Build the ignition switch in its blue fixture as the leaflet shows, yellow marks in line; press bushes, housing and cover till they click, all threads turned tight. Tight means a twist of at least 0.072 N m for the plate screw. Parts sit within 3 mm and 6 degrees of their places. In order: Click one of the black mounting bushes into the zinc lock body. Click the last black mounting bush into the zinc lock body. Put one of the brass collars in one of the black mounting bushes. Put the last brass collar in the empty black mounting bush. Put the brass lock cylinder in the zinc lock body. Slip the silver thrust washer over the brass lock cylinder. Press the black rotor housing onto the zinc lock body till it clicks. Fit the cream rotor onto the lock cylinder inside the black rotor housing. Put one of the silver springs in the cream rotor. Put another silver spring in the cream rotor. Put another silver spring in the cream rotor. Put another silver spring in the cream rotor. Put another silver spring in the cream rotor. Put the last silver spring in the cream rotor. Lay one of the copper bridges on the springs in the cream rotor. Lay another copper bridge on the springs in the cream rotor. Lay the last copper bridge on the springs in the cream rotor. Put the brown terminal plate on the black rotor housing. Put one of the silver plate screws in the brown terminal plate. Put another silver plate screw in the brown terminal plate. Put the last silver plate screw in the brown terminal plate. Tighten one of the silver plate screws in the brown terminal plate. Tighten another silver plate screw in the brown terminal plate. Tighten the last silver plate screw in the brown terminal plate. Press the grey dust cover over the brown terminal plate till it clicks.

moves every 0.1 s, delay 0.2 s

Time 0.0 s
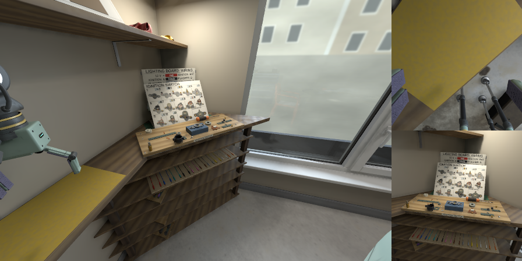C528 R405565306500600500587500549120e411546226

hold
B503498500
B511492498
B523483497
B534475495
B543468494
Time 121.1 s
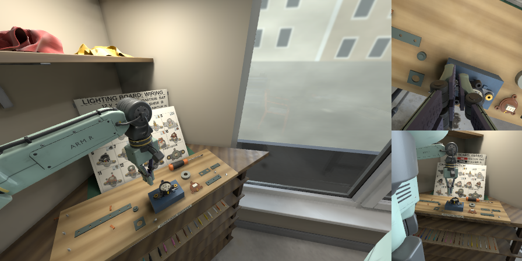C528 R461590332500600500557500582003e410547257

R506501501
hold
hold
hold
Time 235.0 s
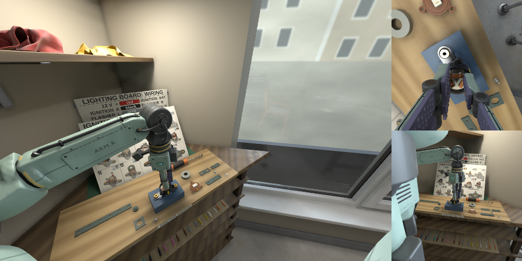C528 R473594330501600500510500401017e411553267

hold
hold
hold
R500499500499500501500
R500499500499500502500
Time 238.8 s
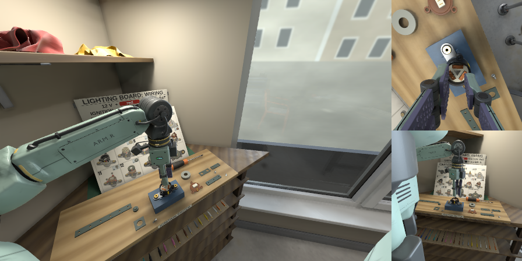C528 R472589331500600500514500401020e412550267

R490502511500474500500e504489495
R490505510500475500500e503492497
R493506508500480500500e499502502
R495505506500487500500e497511506
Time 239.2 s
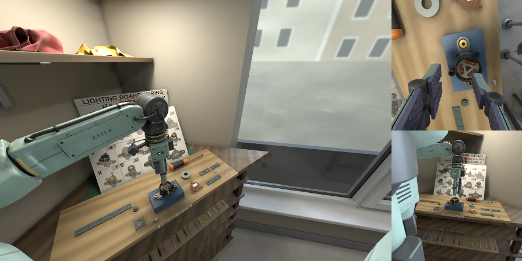C528 R468589335500600500549500413040e413545266

R498503503500493500500e497511506
R499501501
hold
hold
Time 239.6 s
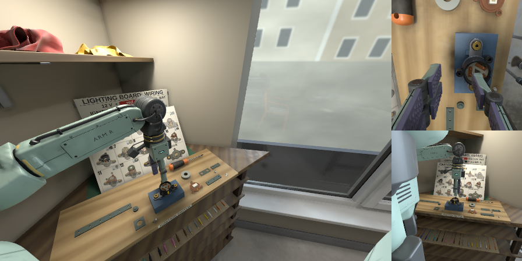C528 R467590337500600500559500419040e413548267

R499506500
R499512501
R499512501
R500509501
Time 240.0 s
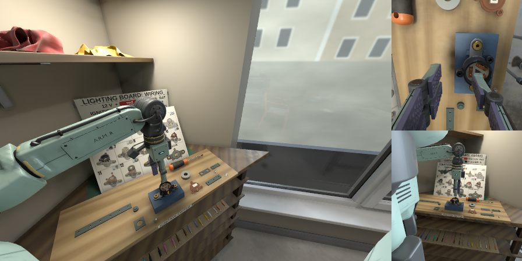C528 R467592337500600500559500419040e412549268

R500505500
R500504500
hold
hold
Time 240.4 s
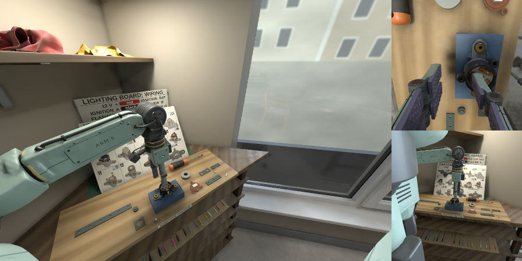C528 R467595337500600500559500419040e411551268

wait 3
R500501500
hold
R500501499
R500501499
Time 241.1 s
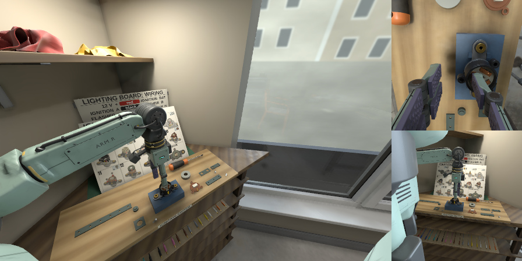C528 R467596337500600500559500419040e411551268

hold
hold
R501501499
hold
hold
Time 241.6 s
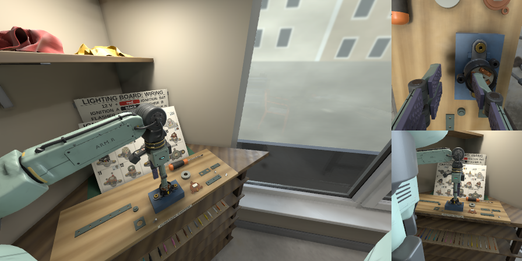C528 R467596337500600500559500419040e411551268

hold
hold
hold
R500499500
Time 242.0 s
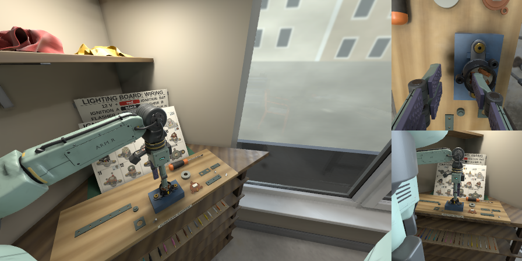C528 R467596337500600500559500419040e411551268

R500497500
R500493500
R500490500
R500489500e503492498
R500489500
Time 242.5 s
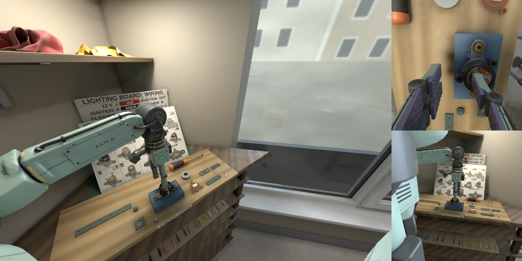C528 R467594337500600500559500419040e412550268

R500493500
hold
R500500500
hold
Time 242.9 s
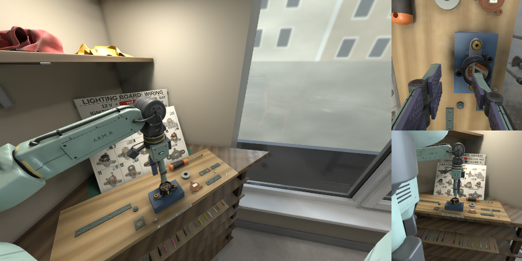C528 R467591337500600500559500419040e412548267

hold
R506498501500500500484
R514496502
R529497504
R542501506500501500500
R550510508500502500500e516505540
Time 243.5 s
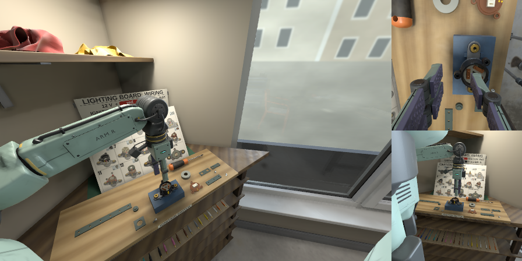C528 R469590337500600500559500419034e413547269

R552518508e517511543
R546525507500501499500e517509536
R538527505
R521522502
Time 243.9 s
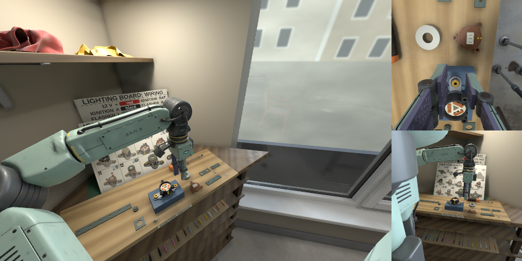C528 R491595340500600500557500418024e422549287

R508516501
R501508501
R500503500500501500500
R500500500
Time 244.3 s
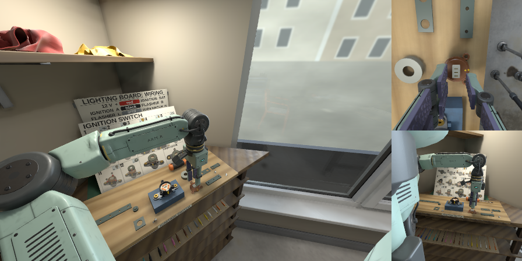C528 R499602341500600500557500418024e424551291

hold
R500500500
R500504500
R500509500
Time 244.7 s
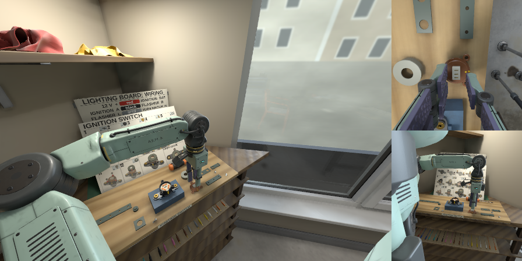C528 R499603341500600499556500417024e424551292

R499511500
R500511499
R500509499501499500500
R500507500
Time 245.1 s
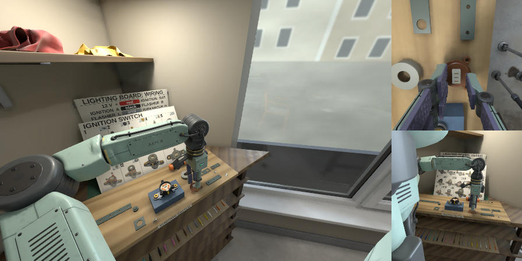C528 R499606341500600500556500417024e423553292

hold
R500502500
R500501500500500500483
hold
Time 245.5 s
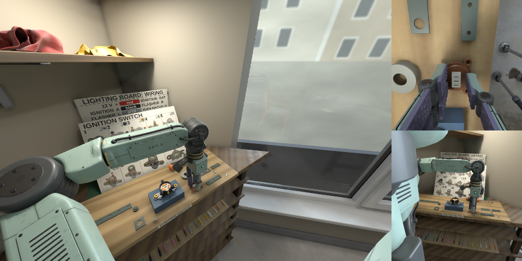C528 R499609341500600500557500418024e423554292

hold
hold
hold
hold
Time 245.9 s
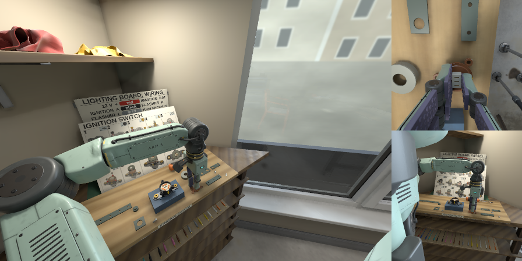C528 R499609341500600500557500418012e423554292

R500500500500500500495
hold
hold
hold
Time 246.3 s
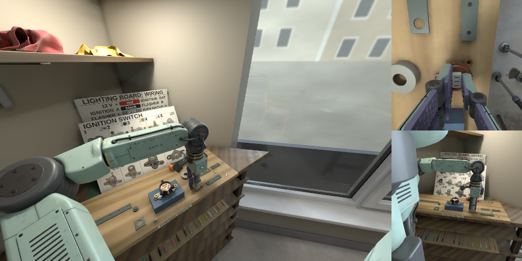C528 R499609341500600500557500418011e423554292

hold
R500490500e502493498
R499479499e503488496
R494468497e500486491
R486464494e496488486
R470465489e487492474
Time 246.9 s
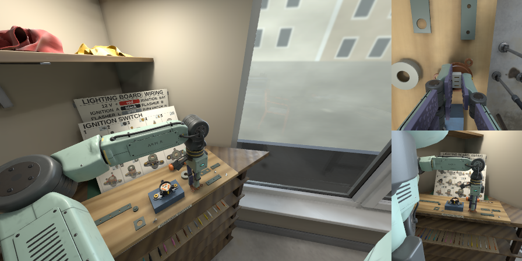C528 R498605341500600501557500418011e423551291

R457471483499500500500e479498464
R449483480e475506458
R450494480e476511459
R463500485
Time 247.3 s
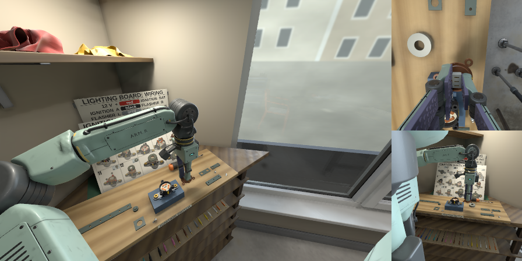C528 R488591337500600501557500418011e418548281

R479501491
R491502496
hold
hold
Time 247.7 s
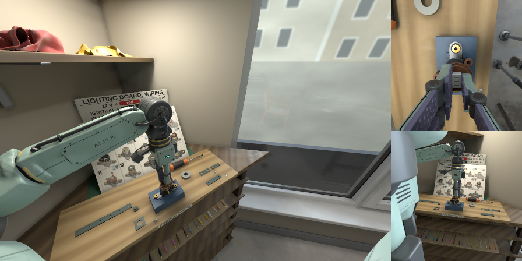C528 R472589331501600500557500418011e411552268

R500501501
hold
hold
hold
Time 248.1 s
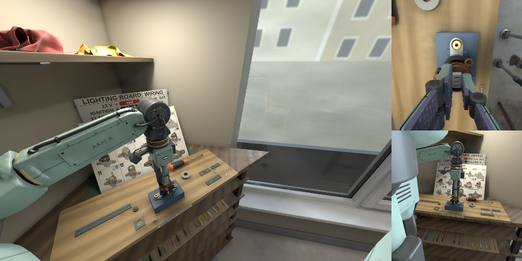C528 R472590330500600500557500418011e411553268

R500502500
R500505500500499500500
R500506500
R500505500
R499504500
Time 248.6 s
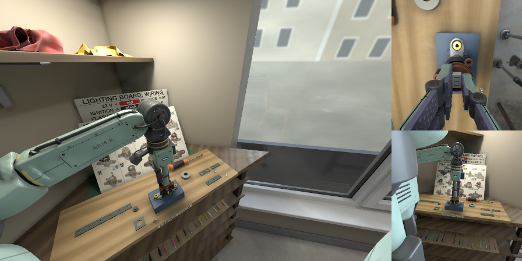C528 R472591330500600500558500418011e411553268

R499504500
R500504500
R500503500
R500502500
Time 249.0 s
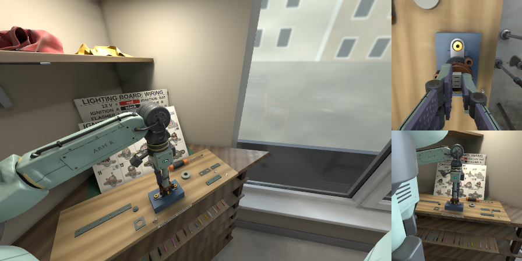C528 R471593330500600500558500418011e410554268

hold
hold
R500501500500500500510
hold
hold
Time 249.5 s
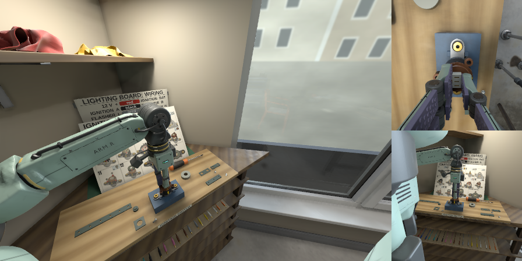C528 R471594330500600500558500418011e410555268

hold
R500498500
R500494500
R500490500
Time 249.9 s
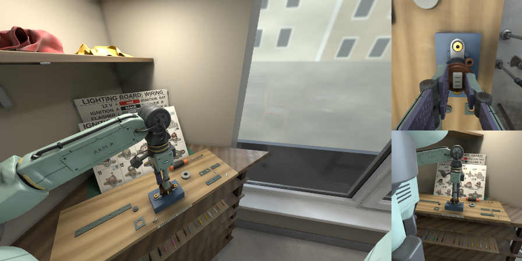C528 R471594330500600500558500418021e410555268

R500489500
R500492500e502494499
R500495500e502495499
Re501498500
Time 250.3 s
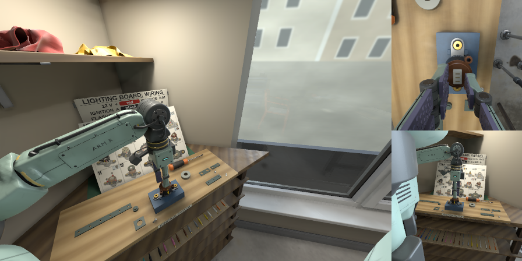C528 R471590330500600500558500418021e411553268

R500499500
hold
hold
R512498506500505500509
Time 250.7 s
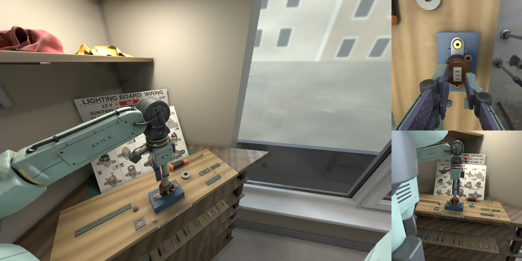C528 R471589330500600500558500418022e411552268

R527496513500510500500
R544496521500516500500e522491542
R554499525500520500500e530491550
R561501528500522500500e537494555
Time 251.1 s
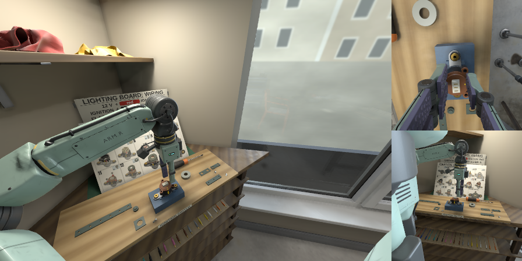C528 R481588335500600500547500412031e416551278

R563504529500523500500e542498555
R563513529501523500500e544504552
R563523529501523499500e545511549
R564533530501523499500e547517547
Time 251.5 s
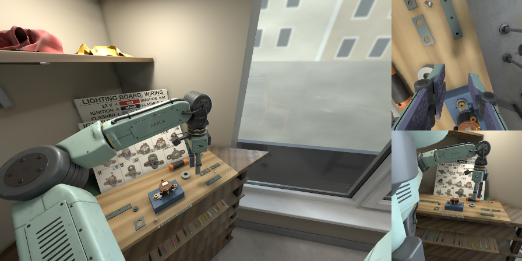C528 R506590347499600499517499401030e432549300

R559536529501522499500e547519541
R549531523501518499500e539518531
R535523516501513499500e529515521
R519513509501507499500e515507510
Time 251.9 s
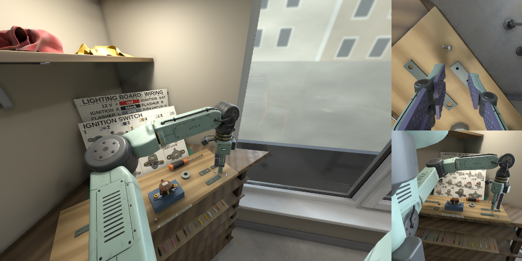C528 R528602357500600499489499401030e447554314

R506505503501503500500e504503503
hold
hold
hold
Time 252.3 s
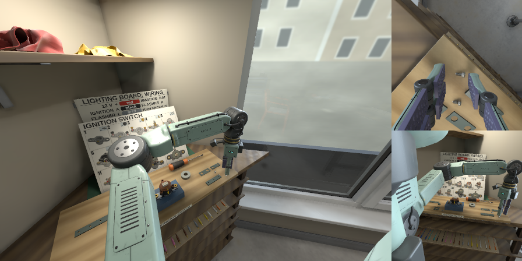C528 R535606360500600499480499402030e456558320

R500504500501500500500
R500508500502500501500
R500511500
R500509500
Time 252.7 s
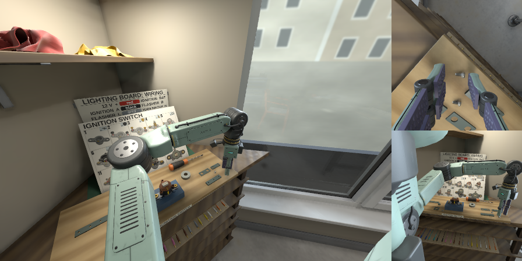C528 R535607360500600501480500402030e455558320

R500506500
R500503501
R500502503
R500501505
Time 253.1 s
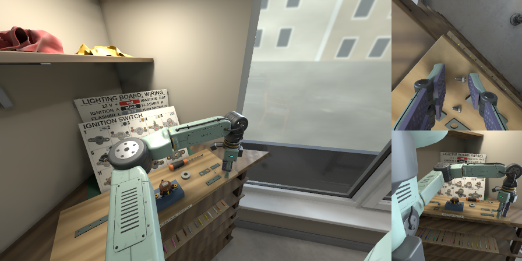C528 R535611360499600501480501402030e455560320

R501500507
R502500507
R502500506
R501500504
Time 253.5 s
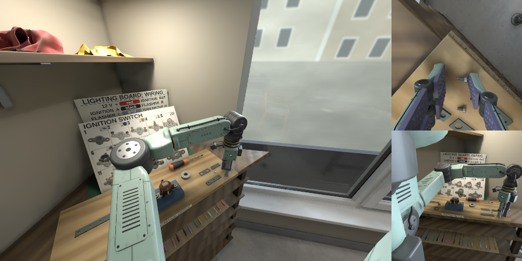C528 R535611362499600501480501402031e456560321

R500500501
R499500499
R499499498
R499496499
